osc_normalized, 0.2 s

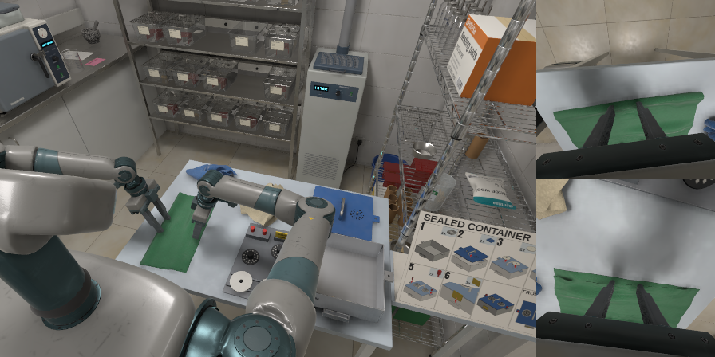R 553 131 18, -2 30 -95, -100 -9 0, 50. L 541 271 21, 2 -29 -96, 100 8 0, 50. Base. Camera -52 -285 912, 71 19 -68, 27 -96 2

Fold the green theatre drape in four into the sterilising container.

[-0.003, 0.006, -0.016, 0.000, 0.000, 0.000, 0.22, -0.002, -0.008, -0.010, 0.000, 0.000, 0.000, 0.22, 0.000, 0.000, 0.000]
